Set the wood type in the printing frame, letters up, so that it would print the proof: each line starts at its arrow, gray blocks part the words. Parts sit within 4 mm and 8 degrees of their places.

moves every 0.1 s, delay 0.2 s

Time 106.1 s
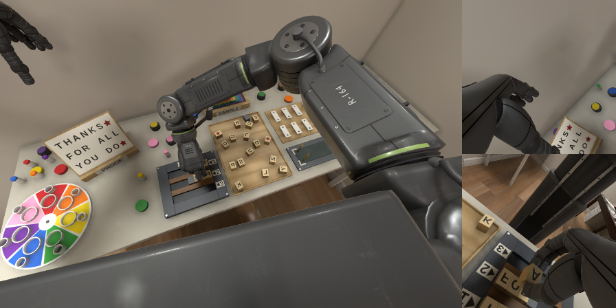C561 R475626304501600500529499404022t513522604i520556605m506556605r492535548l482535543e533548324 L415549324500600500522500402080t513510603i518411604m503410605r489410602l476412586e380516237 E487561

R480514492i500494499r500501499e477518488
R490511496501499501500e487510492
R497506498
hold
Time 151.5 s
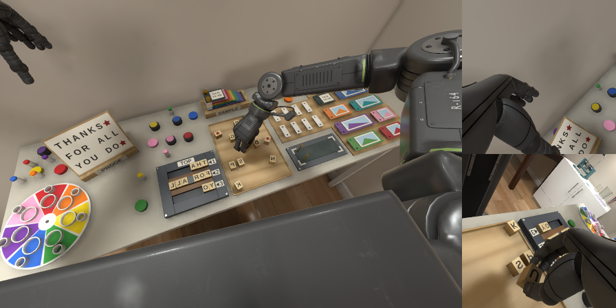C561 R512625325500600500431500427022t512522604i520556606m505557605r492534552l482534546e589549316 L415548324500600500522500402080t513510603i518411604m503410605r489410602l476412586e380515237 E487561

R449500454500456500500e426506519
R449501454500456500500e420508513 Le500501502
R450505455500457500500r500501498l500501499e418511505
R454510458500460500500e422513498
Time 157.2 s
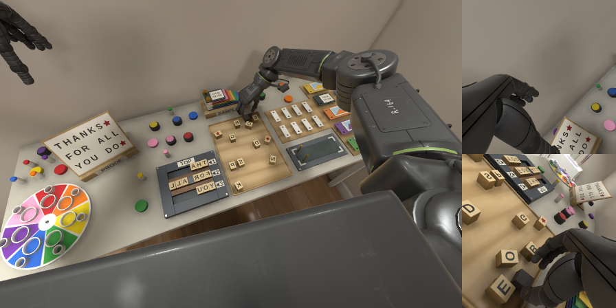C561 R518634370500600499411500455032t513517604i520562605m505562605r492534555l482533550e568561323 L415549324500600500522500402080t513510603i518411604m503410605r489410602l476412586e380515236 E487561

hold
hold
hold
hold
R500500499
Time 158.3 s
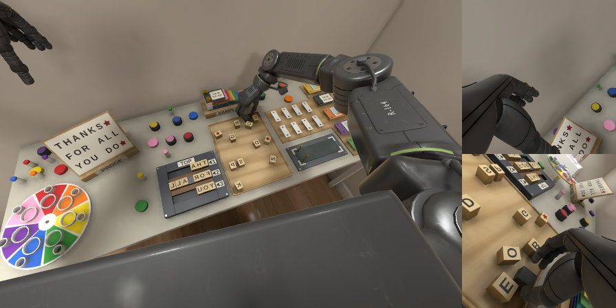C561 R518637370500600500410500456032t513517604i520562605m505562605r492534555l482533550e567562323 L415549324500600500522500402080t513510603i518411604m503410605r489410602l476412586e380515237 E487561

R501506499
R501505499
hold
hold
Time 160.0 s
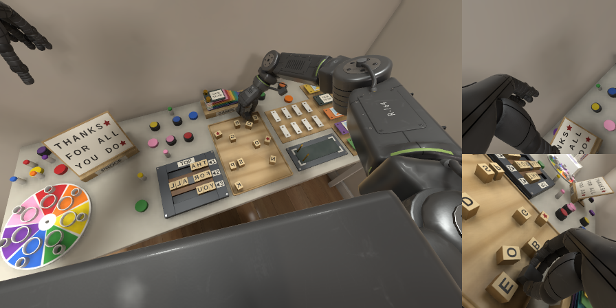C561 R517636370500600500410500456017t513524604i520554605m505553605r492534554l482533549e568562323 L415549324500600500522500402080t513510603i518411604m503410605r489410602l476412586e380515237 E487561

R484480471500501500500r500500498l500500498
R477490461r500500498l500500498
R470496451500502500500e512487497
R466499444499502501500r499500498l500500498e507485498
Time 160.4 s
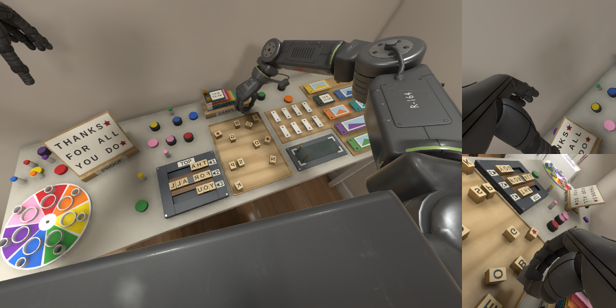C561 R514625365500600500410501456016t513525604i519553605m506553605r492534552l482533547e574554322 L415549324500600500522500402080t513510603i518411604m503410605r489410602l476412586e380516237 E487561

R464499440499503501500e500484500 Le501499502
R463500439e494486502
R463500439499502500500r500501498l500501499e486483504
R463499439499502500500
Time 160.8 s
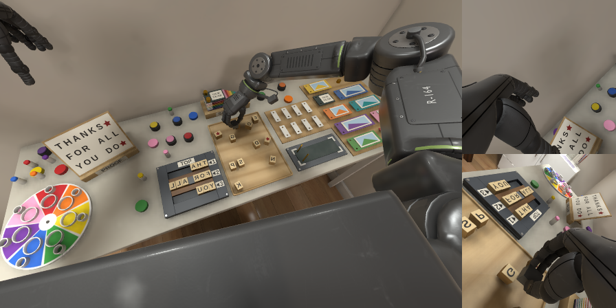C561 R503624347500600501409501459016t513525604i519553605m506553605r492534549l482533545e578548321 L415549324500600500522500402080t513510603i518411604m503410605r489410602l476412586e380516237 E487561

R463499439500503501500
R462499439e456471506
R462500439500502501500r500501499l500501499e440464503
R463502439499502500500e422458496
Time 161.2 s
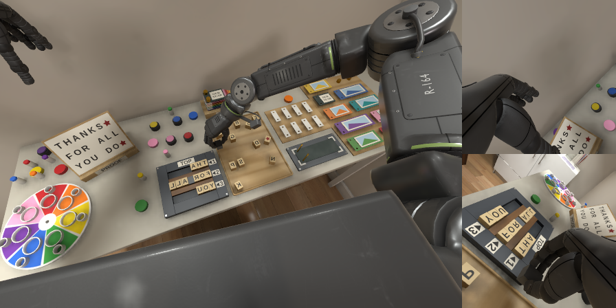C561 R489624325501600500408501462016t513525604i519553605m506553605r492535548l482534544e570540323 L415549324500600500522500402080t513510603i518411604m503410605r489410602l476412586e380515237 E487561

R465507441499502500500
R468512446499502500500
R475516456500502500500e424486476
R481518466e446501482
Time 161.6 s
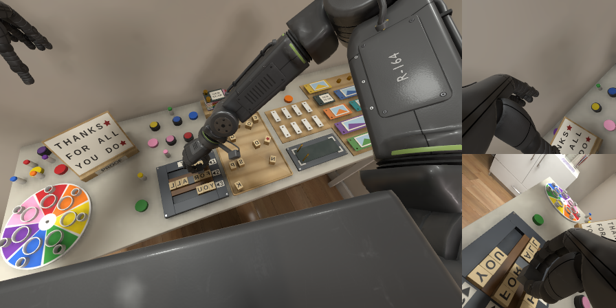C561 R475625304500600500407500464016t513525604i519553605m506553605r492536547l482535543e544525322 L415549324500600500522500402080t513510603i518411604m503410605r489410602l476412586e380515237 E487561

R490516479e470509491
R495512489e485511497
R499506496
R500502498500500501500
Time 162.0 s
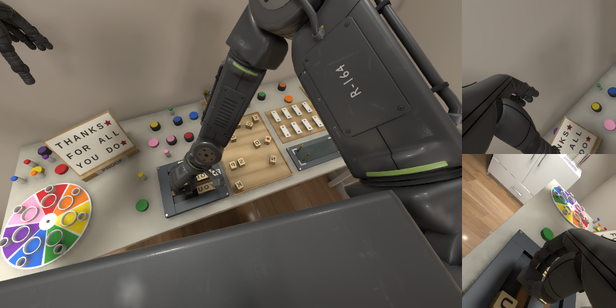C561 R468631291501600500406501466016t513525604i519553605m506553605r492536547l482535543e521522315 L415549324500600500522500402080t513510603i518411604m503410605r489410602l476412586e381515237 E487561

hold
hold
hold
R501500500
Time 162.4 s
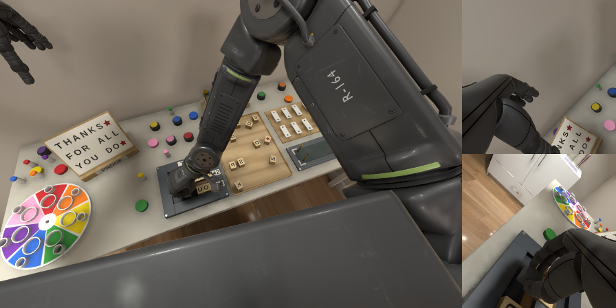C561 R467633290500600500406500466016t513525604i519553605m506553605r492536547l482535543e519524315 L415549324500600500522500402080t513510603i518411604m503410605r489410602l476412586e380515237 E487561

R501502500500497502500
R501504499499494503500e518518514
R501505499499494503500e518520514
R502506499e511515509
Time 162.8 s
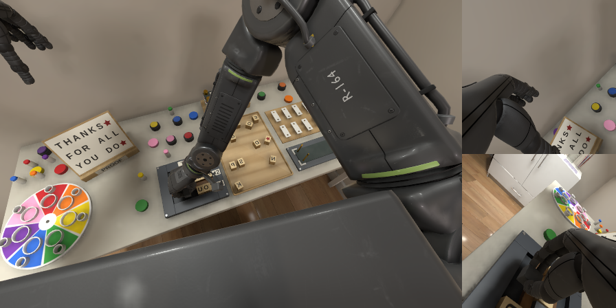C561 R467633290499600500407499464016t513525604i519553605m506553605r492536547l482535543e520525315 L415549324500600500522500402080t513510603i518411604m503410605r489410602l476412586e380515237 E487561

R502506499e503511504
R501505499e502508503
R500503499e502506502
R501502499e503505502
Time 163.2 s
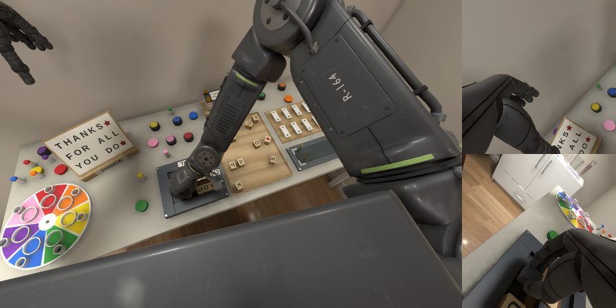C561 R467636289497600499408497460016t513525604i519553605m506553605r492536547l482535543e524530319 L415549324500600500522500402080t513510603i518411604m503410605r489410602l476412586e380515237 E487561

Re503504502
R502501499
R501502499i500494499m499494498r500501500
R501503499e502506502
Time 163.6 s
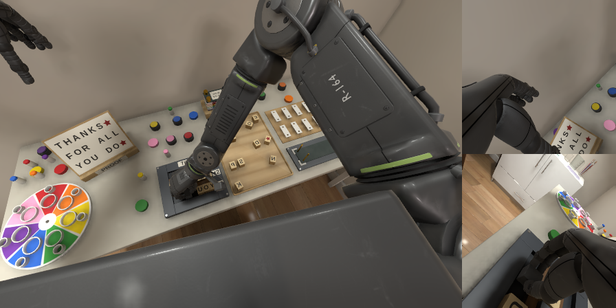C561 R467637290497600499408497460016t513525604i519553605m506553605r492536547l482535543e525532319 L415549324500600500522500402080t513510603i518411604m503410605r489410602l476412586e380515237 E487561

R501505499e501508502
R501505499e501508502
R501504500e502506502
Re501504501
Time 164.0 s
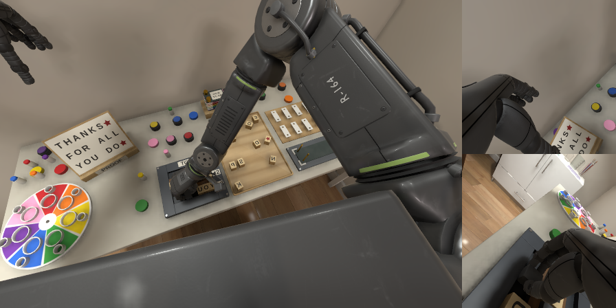C561 R467638290497600499408497460016t513525604i520553606m505553605r492536547l482535543e525533320 L415549324500600500522500402080t513510603i518411604m503410605r489410602l476412586e380515237 E487561

hold
hold
hold
R501500499t501506499i500497499m500497499
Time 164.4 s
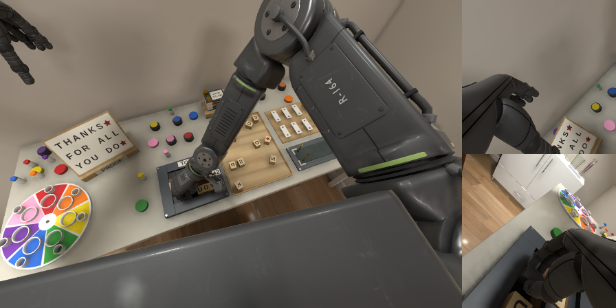C561 R467639290497600499408497460016t513525604i520553606m505552605r492536547l482535543e525535320 L415549324500600500522500402080t513510603i518411604m503410605r489410602l476412586e380515237 E487561

Rt500501500i500499500m500499500
Rt500499500i500501500m500501500
Rt500499500i500502500m500502500e504502502
R501495499t500498500i500503500m500503500
R501489499t500498500i500503500m500503500
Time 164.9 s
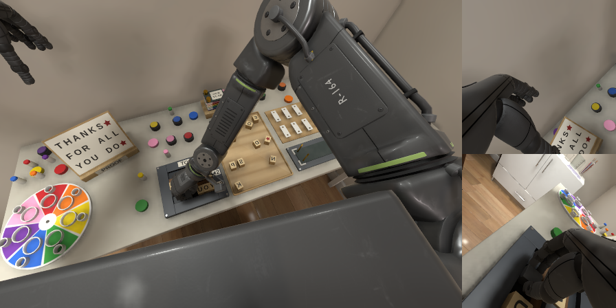C561 R467639290497600499408497460018t513523605i520554606m505553606r492536547l482535543e525535320 L415549324500600500522500402080t513510603i518411604m503410605r489410602l476412586e380515237 E487561

R501477500t500493500i500508500m500507500r500498502l500499502
R501465499t500495500i499506500r500499502
R501458499r500498505l501498505
R501458498r500500504l500499503
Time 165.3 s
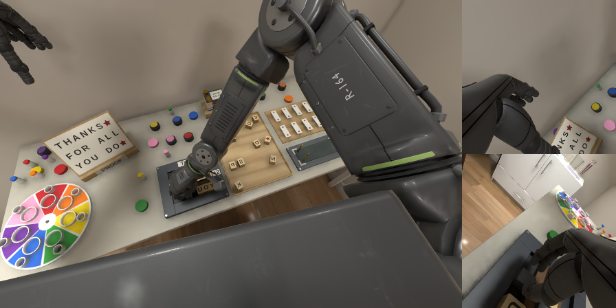C561 R467634290497600499408497460027t513519605i520560606m505559606r492535548l481535544e527532320 L415549324500600500522500402080t513510603i518411604m503410605r489410602l476412586e380515237 E487561

R501467499r500499503
R501479499r500500502l500500501
R501490500l501500501
Rr500500503l501500503
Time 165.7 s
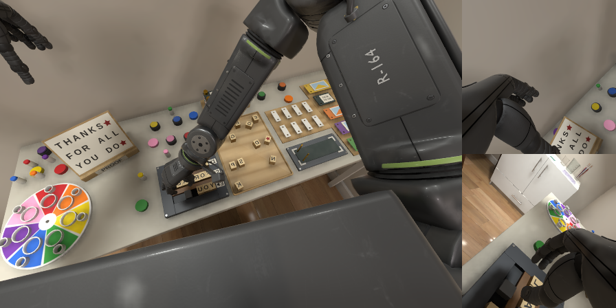C561 R467620290497600499408497460032t513517605i520562606m505562606r492534552l481533547e530519317 L415549324500600500522500402080t513510603i518411604m503410605r489410602l476412586e380515237 E487561

Rr500500502
hold
hold
hold
hold
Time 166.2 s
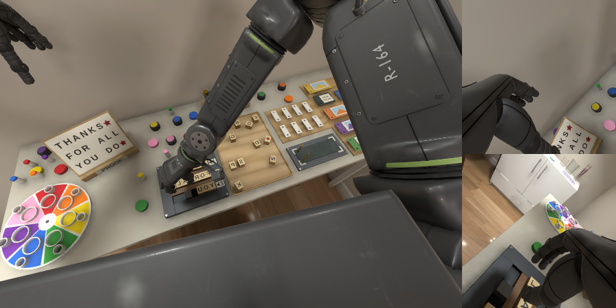C561 R467619290497600499408497460033t513517605i520562606m505562606r492534555l482533550e531517317 L415549324500600500522500402080t513510603i518411604m503410605r489410602l476412586e380515237 E487561

R502500499
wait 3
R501499500
R501497502499500501500
R501493507498500503500
R503490515497500505500
R506487526496501506500
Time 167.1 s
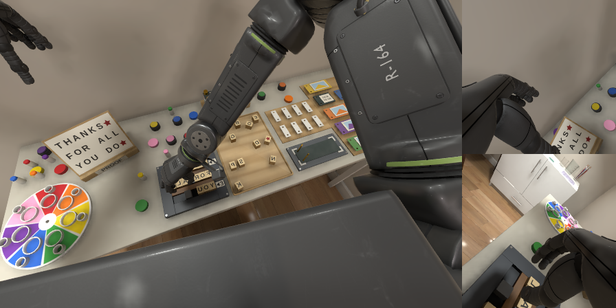C561 R467618290496600498408496460033t513517605i520562606m505562606r492534555l482533550e532517317 L415549324500600500522500402080t513510603i518411604m503410605r489410602l476412586e380515237 E487561

R513487537496503507500
R524490548497505507500e572537513
R538497557499507506500e580544506
R553505562501509503500e583544496
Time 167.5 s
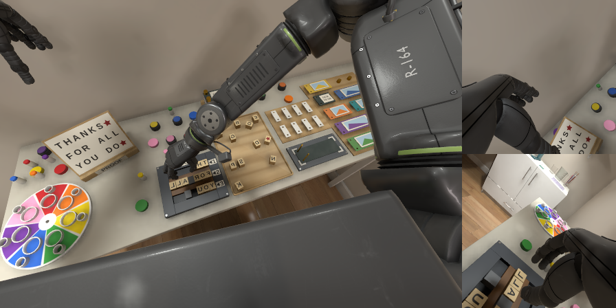C561 R469614300489599494408487462033t513517605i520562606m505562606r492534555l482533550e547524322 L415549324500600500522500402080t513510603i518411604m503410605r489410602l476412586e380515237 E487561

R568513563502511499500e581542485
R580519559503513495500e577540475
R587524551503513492500e570534469
R587525539502513490500e558526466 Le501500502
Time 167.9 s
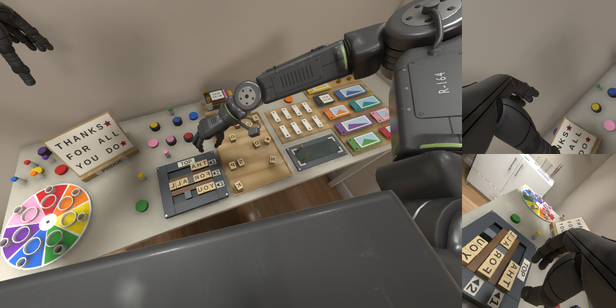C561 R488617322485599496405484473033t513517605i520562606m505562606r492534555l482533550e576539321 L415549324500600500522500402080t513510603i518411604m503410605r489410602l476412586e380516237 E487561

R579522528502511490500e544518469
R562517517501508491500e533511474
R539510509501505493500
R518504503
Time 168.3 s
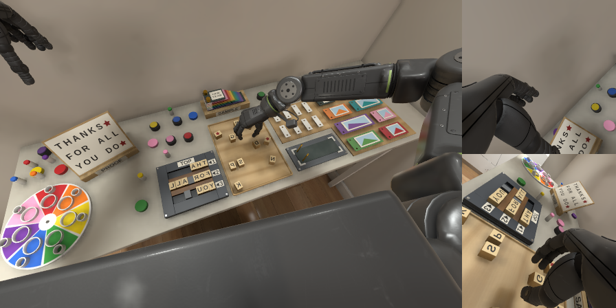C561 R518625337496600500401496488033t513517605i520562606m505562606r492534555l482533550e599550310 L415549324500600500522500402080t513510603i518411604m503410605r489410602l476412586e380516237 E487561

hold
hold
R499499499500500500500
hold
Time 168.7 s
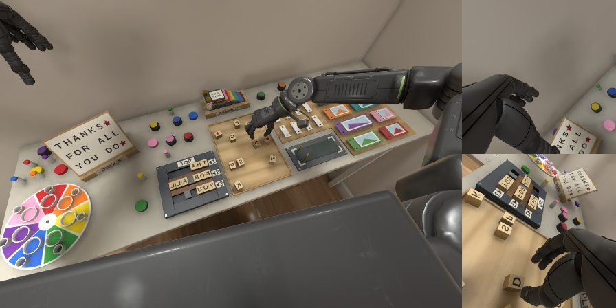C561 R526627338500600500400500491033t513517605i520562606m505562606r492534555l482533550e604551305 L415549324500600500522500402080t513510603i518411604m503410605r489410602l476412586e380515237 E487561

R500500499500501500500
R500500499500504499500
R500499499500508497500
R499499499500516493500
R498499499499524490500e494488506
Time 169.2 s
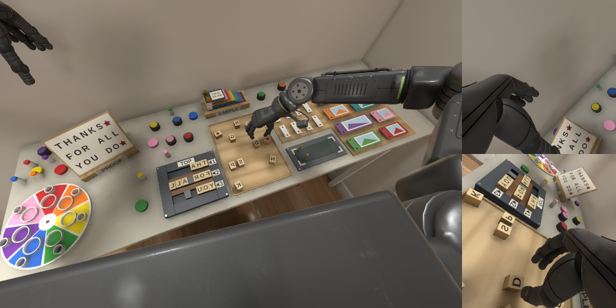C561 R526627338501600500400501493033t513517605i520562606m505562606r492534555l482533550e604551305 L415549324500600500522500402080t513510603i518411604m503410605r489410602l476412586e380515237 E487561

R498499499498533488500e495492505
R499499499498540490500
R500500499499545495500
R500502499502546501500
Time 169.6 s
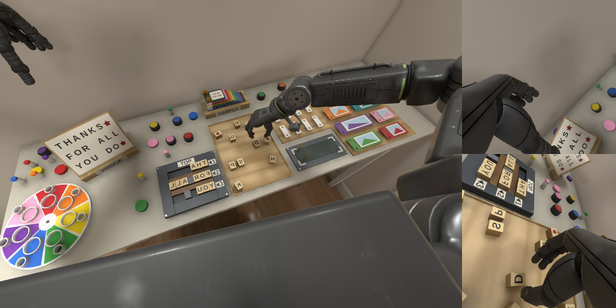C561 R526627338511599497402512519033t513517605i520562606m505562606r492534555l482533550e603547307 L415549324500600500522500402080t513510603i518411604m503410605r489410602l476412586e380515237 E487561

R501506499505545505500
R501511498507541507500
R501514499509534508500
R501516499509526507500
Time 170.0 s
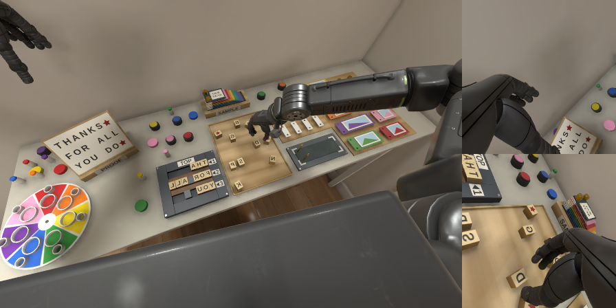C561 R526628338511599491427514567033t513517605i520562606m505562606r492534555l482533550e604550306 L415548324500600500522500402080t513510603i518411604m503410605r489410602l476412586e380515237 E487561

R500514499507516505500
R500511498504509502500
hold
hold
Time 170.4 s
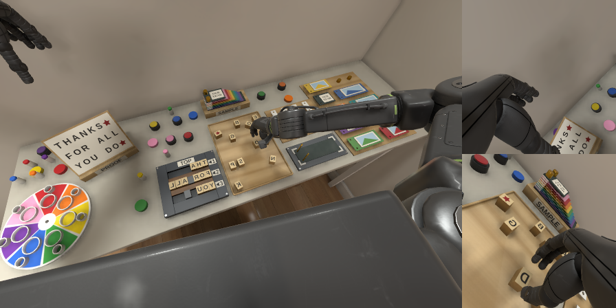C561 R526633338500600499455501589033t513517605i520562606m505562606r492534555l482533550e605559304 L415548324500600500522500402080t513510603i518411604m503410605r489410602l476412586e380515237 E487561

hold
R501500499
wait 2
R500502500500498500500e498497502
R499504501500497500500
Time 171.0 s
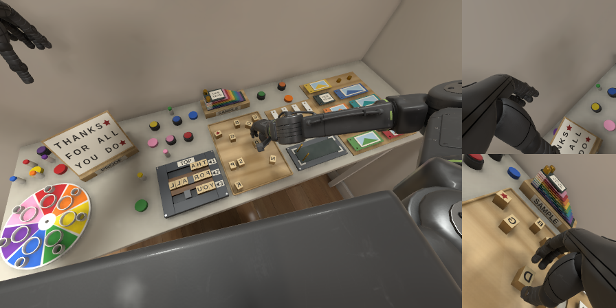C561 R526635338500600500458500591033t513517605i520562606m505562606r492534555l482533550e604560304 L415548324500600500522500402080t513510603i518411604m503410605r489410602l476412586e380515237 E487561

R499505501
R500506500
R500506499
R500507499
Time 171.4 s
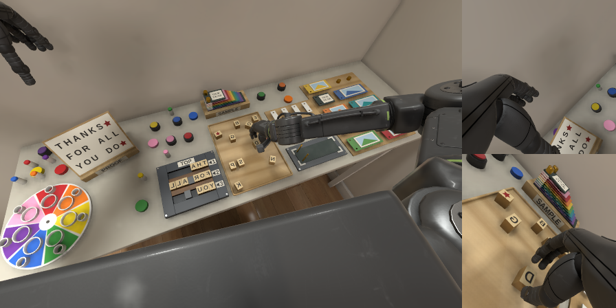C561 R525637338500600500455500589033t513517605i520562606m505562606r492534555l482533550e604560304 L415549324500600500522500402080t513510603i518411604m503410605r489410602l476412586e380516237 E487561

R500506499
R501504499
hold
hold
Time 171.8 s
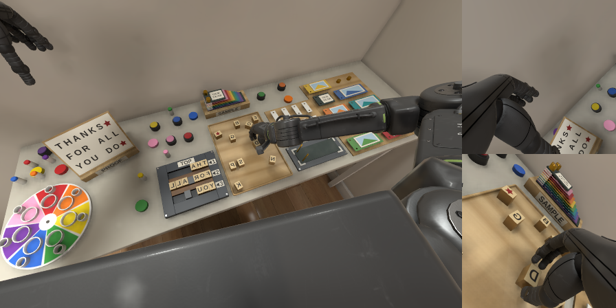C561 R525639338500600500455500589033t513517605i520562606m505562606r492534555l482533550e603562305 L415549324500600500522500402080t513510603i518411604m503410605r489410602l476412586e380516237 E487561

hold
hold
hold
R499499500
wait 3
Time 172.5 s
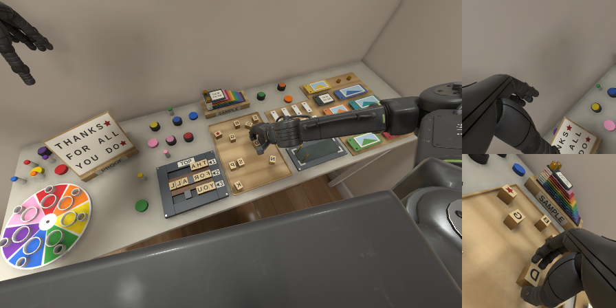C561 R525640338500600500455500589033t513517605i520562606m505562606r492534555l482533550e603562305 L415549324500600500522500402080t513510603i518411604m503410605r489410602l476412586e380516237 E487561

R500500499t500503500i500494500m500496500
Rt500506500i500492500m500494500
hold
Rt500505500i500497499m500496499
R501493499t500504499i500496499m500498499
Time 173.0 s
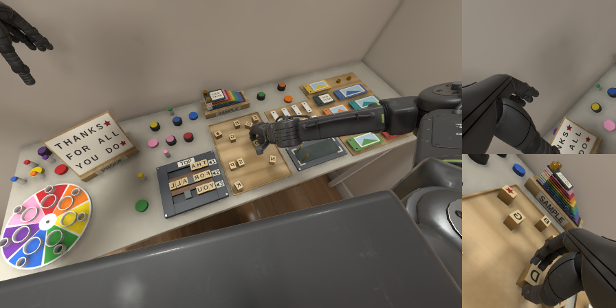C561 R525640338500600500455500589025t513520605i520557606m505558606r492534555l482533550e603562305 L415549324500600500522500402080t513510603i518411604m503410605r489410602l476412586e380516237 E487561

R501485499t501508498i500494498m500496498r500500498l500500498
R500475499t501513496i499492498m500495498
R498468498i499493498r500500498
R493467494t501513497i499492498m500494498r500500498l501500498
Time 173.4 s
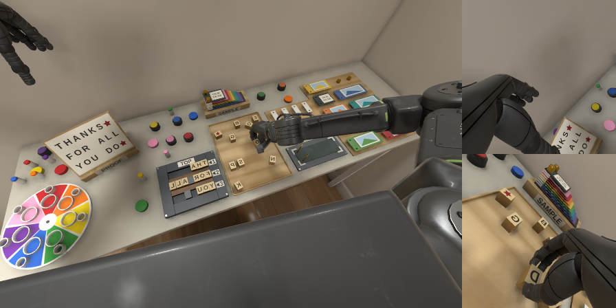C561 R525637338500600500455500589022t513521605i520555606m505556605r492534554l482533549e603561304 L415549324500600500522500402080t513510603i518411604m503410605r489410602l476412586e380516237 E487561

R486471488r500500498e495488507
R475481479500501500500r500500498l501500498e482496516
R465491471500502500500e471506523
R455497464500503500500t502513497r500500498l500500498e458513530
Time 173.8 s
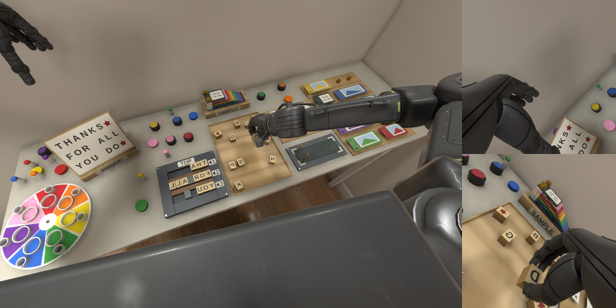C561 R522626336500600500455500590022t512521604i520555606m506556605r492534552l483533547e604557305 L415549324500600500522500402080t513510603i518411604m503410605r489410602l476412586e380515237 E487561

R449499460500503500500e446517533
R445499457499503501500e430506536
R444499455r500500498l500500498e410479538
R445499455500502500500e389451534
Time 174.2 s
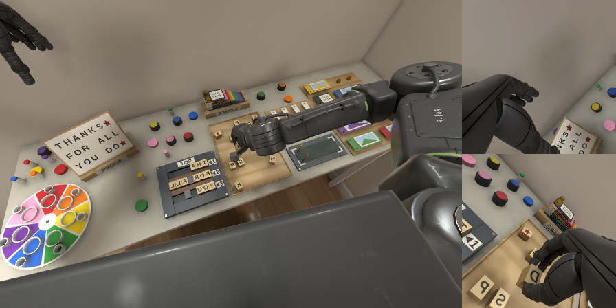C561 R506624323500600500459500591022t513521604i520555606m506556605r492534550l482533545e591560314 L415549324500600500522500402080t513510603i518411604m503410605r489410602l476412586e380515237 E487561

R447500456500503499500e377441517
R447500457500504499500e382452498
R447501457500503500500r499501499l500501499e395466483
R449506457500502500500e408484473
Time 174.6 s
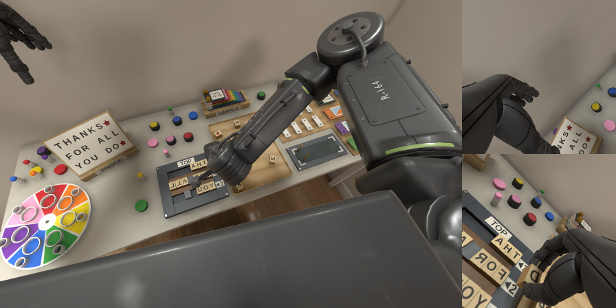C561 R486624307500600500462500592022t513521604i520555606m506555605r492534548l482533544e554548326 L415549324500600500522500402080t513510603i518411604m503410605r489410602l476412586e380515237 E487561

R453511460500502501500e423496469
R461514466500502501500e441505472
R470515474e459511478
R482514484m499495499r500501499l500501500e477511487
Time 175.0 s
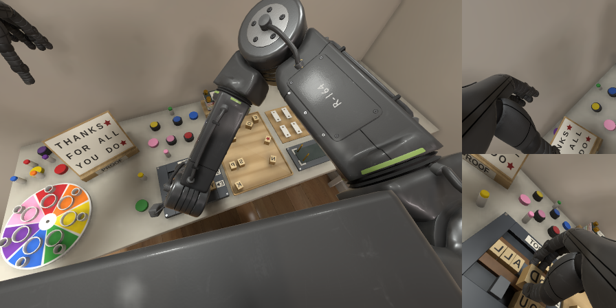C561 R468627293500600501465499594022t513521604i520555606m506555605r491535547l482534543e519539318 L415549324500600500522500402080t513510603i518411604m503410605r489410602l476412586e380515237 E487561

R492511492
R498506497
hold
hold
